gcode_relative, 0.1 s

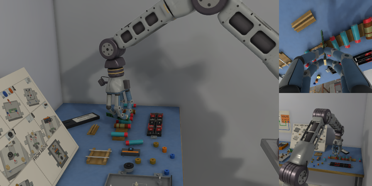R 910 -175 64, -11 6 -99, -47 -88 0, 0, tips 18 -11 144, 18 4 145, -18 8 146, -18 -10 147. Base. Camera 745 833 492, 9 -94 -32, -100 -9 0

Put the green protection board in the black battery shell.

G91 G1 X-5.6 Y-2.9 Z-0.3 A0.0 B-0.1 C4.0 S0.1
